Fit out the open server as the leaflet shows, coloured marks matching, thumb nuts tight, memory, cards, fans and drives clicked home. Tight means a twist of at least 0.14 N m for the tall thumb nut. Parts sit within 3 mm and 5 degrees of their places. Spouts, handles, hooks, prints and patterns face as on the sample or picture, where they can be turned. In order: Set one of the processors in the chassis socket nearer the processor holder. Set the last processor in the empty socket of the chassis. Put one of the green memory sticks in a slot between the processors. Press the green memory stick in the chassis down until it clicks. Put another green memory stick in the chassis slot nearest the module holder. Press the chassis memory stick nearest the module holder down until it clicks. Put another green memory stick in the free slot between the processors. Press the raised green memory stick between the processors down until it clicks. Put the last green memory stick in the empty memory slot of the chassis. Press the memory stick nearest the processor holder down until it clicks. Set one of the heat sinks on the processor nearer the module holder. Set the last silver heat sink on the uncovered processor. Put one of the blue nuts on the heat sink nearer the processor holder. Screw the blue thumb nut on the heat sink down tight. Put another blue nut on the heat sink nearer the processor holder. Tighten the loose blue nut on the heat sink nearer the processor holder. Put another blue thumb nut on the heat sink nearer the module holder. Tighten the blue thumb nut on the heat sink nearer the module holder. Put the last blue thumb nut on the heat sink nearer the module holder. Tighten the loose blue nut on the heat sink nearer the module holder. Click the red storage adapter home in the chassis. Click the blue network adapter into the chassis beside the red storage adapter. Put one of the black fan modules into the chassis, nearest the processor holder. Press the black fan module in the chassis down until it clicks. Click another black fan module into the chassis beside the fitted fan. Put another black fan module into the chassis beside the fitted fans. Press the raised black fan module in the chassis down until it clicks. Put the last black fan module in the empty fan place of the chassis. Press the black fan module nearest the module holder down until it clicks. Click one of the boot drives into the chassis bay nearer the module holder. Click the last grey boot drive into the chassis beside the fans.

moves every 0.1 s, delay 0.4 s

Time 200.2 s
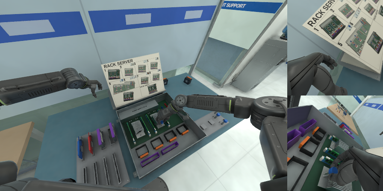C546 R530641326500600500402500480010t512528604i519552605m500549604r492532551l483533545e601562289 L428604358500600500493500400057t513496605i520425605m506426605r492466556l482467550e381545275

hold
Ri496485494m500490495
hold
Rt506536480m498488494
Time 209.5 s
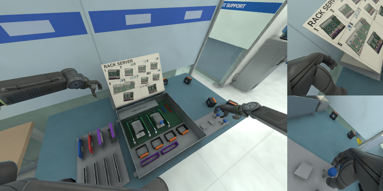C546 R634646345500600500472500596031t513518604i520561605m506561605r491533556l482533550e622566261 L428605358500600500493500400057t513496605i520425605m506426605r492466556l482467550e381545275

Rt500504500i500496500m500495500
Rt500499500i500496500m500499500
Ri500496500
Rt500502500i499500500m500498499
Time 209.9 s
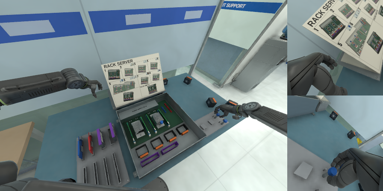C546 R635646345500600500472500596021t513522604i520556605m506555605r491533556l482533550e622567261 L428605358500600500493500400057t513496605i520425605m506426605r492466556l482467550e381545275

Rt501509498i500499499m499496498r500501498l500500499
Rr500500497l500500498
Ri500498499m500496499
Rt500506499r500500497l500500498
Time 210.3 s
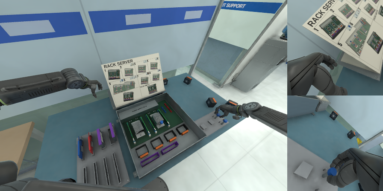C546 R635646344500600500472500596018t513522605i520552605m506552606r491533556l482533550e622567261 L428605358500600500493500400057t513496605i520425605m506426605r492466556l482467550e381545275

R499498499i499497500m500496499l500500498
R499494499i499497499r500500498
R499490499t500507498r500500498l501501498
R500484499
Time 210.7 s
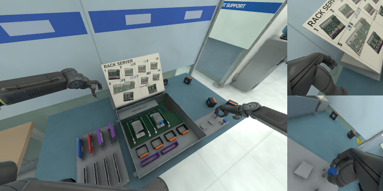C546 R635646344500600500472500596015t513524604i520553605m505552605r492533554l482533548e622567261 L428605358500600500493500400057t513496605i520425605m506426605r492466556l482467550e381545275

R500481499r500501498l500501498
R500480499m500496498
R499483499e503490499
R499488499r500501499e501491500
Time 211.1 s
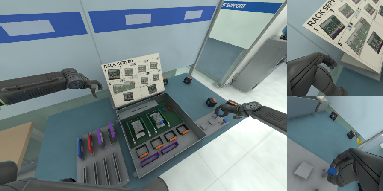C546 R635645344500600500472500596015t513524605i520552605m505551605r492533551l482534546e622566261 L428605358500600500493500400057t513496605i520425605m506426605r492466556l482467550e381545275

Rt500508498
Ri500497499r500501499
hold
Rm500495498r500501499l500500499
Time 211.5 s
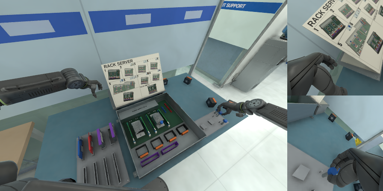C546 R635639344500600500472500596015t513524604i520552605m505551605r492534549l482534544e624562259 L428605358500600500493500400057t513496605i520425605m506426605r492466556l482467550e381545275

R499497499
R498485500500499500500t501509498i499497499
R495471500500498500500
R485456500500493500500
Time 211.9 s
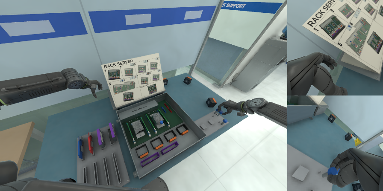C546 R635638344500600500472500596015t512524604i520552605m505551605r492535548l482534544e624561259 L428605358500600500493500400057t513496605i520425605m506426605r492466556l482467550e381545275

R472450500500488500500
R460454500500482500500
R451464500500479500500
R447477500500476500500e498492507 Le501500501
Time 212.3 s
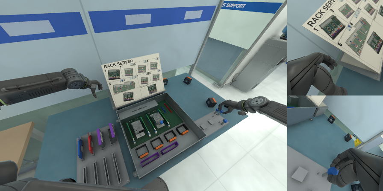C546 R634634344500600500471500596015t513524604i520552605m506551605r492536548l482534543e624559258 L428605358500600500493500400057t513496605i520425605m506426605r492466556l482467550e381545275

R445487501500475500500e496494512
R445493501500475500500
R445497501500475500500
R445499501500475500500
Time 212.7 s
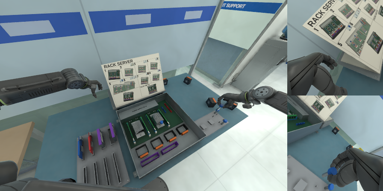C546 R623619345500600500455500589015t513524604i520552605m506551605r492536548l482534543e626554255 L428605358500600500493500400057t513496605i520425605m506426605r492466556l482467550e381545275

R445499501500475500500
R445500500500476500500
R445499501500476500500e486499528
R446500500500476501500e484499529
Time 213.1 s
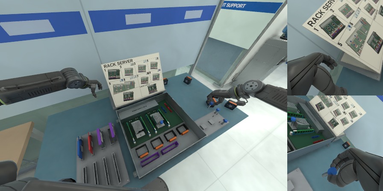C546 R604615345501600500431500572015t513524604i520552605m506551605r492536548l482534543e625552258 L428604358500600500493500400057t513496605i520425605m506426605r492466556l482467550e382544275

R446499501500475501500
R446499500500475500500
R446499501500476500500
R446499501501476500500
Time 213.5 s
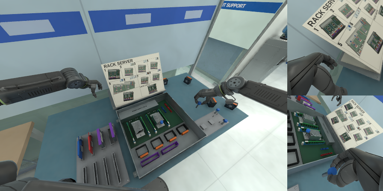C546 R586615346501600501413501549015t513524604i520552605m506551605r492536548l482534543e621553266 L428604358500600500493500400057t513496605i520425605m506426605r492466556l482467550e382544275

R446499501501476501500e472503532
R446499500501475501500e469502532
R447500500500476500500e464503534
R446501500500476500500e460505534
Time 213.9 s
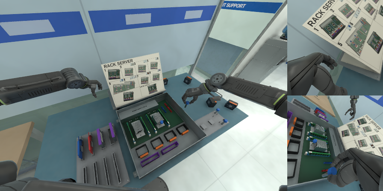C546 R567615347501600501402501522015t513524604i520552605m506551605r492536548l482534543e615553276 L428604358500600500493500400057t513496605i520425605m506426605r492466556l482467550e382544275

R446505501500476500500e457507531
R447511501501476500500
R448519501501476500500
R454531500501479501500
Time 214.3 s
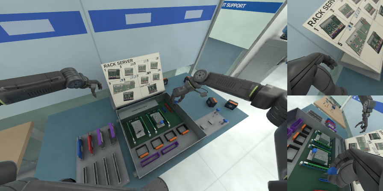C546 R548615347500600502400500493015t513524604i520552605m506551605r492536548l482534543e605553287 L428604358500600500493500400057t513496605i520425605m506426605r492466556l482467550e382544275

R462542499501483501500
R476544499501489500500
R487538499501494500500e472521507
R496524498
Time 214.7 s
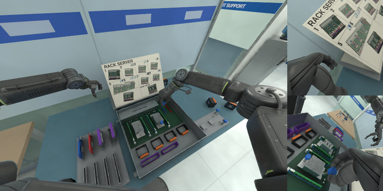C546 R530619348500600502406501465015t513524604i520552605m506551605r492536548l482534543e589558297 L428605358500600500493500400057t513496605i520425605m506426605r492466556l482467550e382544275

hold
hold
hold
hold
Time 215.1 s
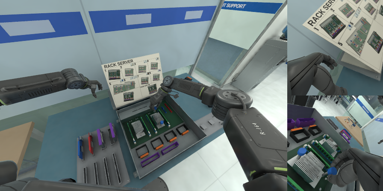C546 R520633348499600502414500450015t513524604i520552605m506551605r492536548l482534543e576567301 L428605358500600500493500400057t513496605i520425605m506426605r492466556l482467550e382544275

hold
hold
R502499499
R503499499
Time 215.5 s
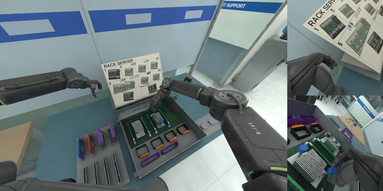C546 R519635348499600503414501449015t513524604i520552605m506551605r492536548l482534543e575567302 L428604358500600500493500400057t513496605i520425605m506426605r492466556l482467550e382544275

hold
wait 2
R500501498499500500500
R500503497
R500504498
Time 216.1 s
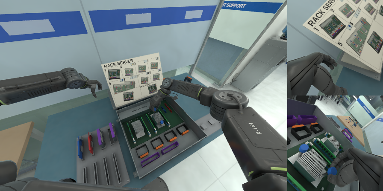C546 R520635348499600503414501449015t513524604i520552605m506551605r492536548l482534543e575567302 L428604358500600500493500400057t513496605i520425605m506426605r492466556l482467550e382544275

R500503498
hold
hold
R501500499
hold
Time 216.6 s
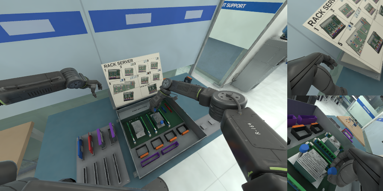C546 R520637348499600502414500449015t513524604i520552605m506551605r492536548l482534543e575568302 L428604358500600500493500400057t513496605i520425605m506426605r492466556l482467550e382544275

hold
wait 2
R500500499501500500500
R501502499
R501504499
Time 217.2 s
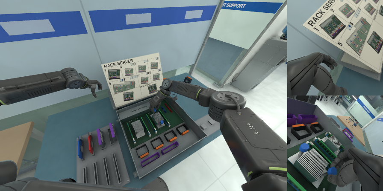C546 R519637348499600502414500449015t513524604i520552605m506551605r492536548l482534543e574568302 L428604358500600500493500400057t513496605i520425605m506426605r492466556l482467550e382544275

R501505498
R500505498
R501505498
R501504499
R501503499
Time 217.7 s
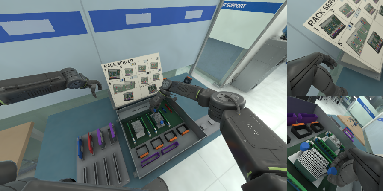C546 R519638348499600502414501449015t513524604i520552605m506551605r492536548l482534543e574569302 L428604358500600500493500400057t513496605i520425605m506426605r492466556l482467550e382544275

hold
hold
R501499499
hold
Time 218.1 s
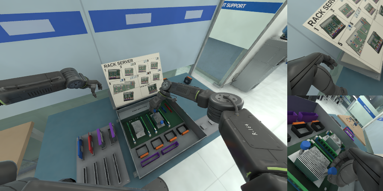C546 R519640348499600502414501449015t513525604i520552605m506551605r492536548l482534543e573570301 L428604358500600500493500400057t513496605i520425605m506426605r492466556l482467550e382544275

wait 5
Re500511496
Re500516495
Re500520493
R501500498500511500500
R501500499501532500500
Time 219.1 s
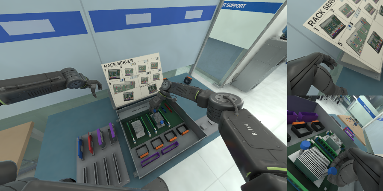C546 R519640348499600502414501449015t513525604i520552605m506551605r492536548l482534543e573570302 L428604358500600500493500400057t513496605i520425605m506426605r492466556l482467550e382544275

R501500499501551500500
R502500499501562501500
R502500499500563501500
R501500499500560502500
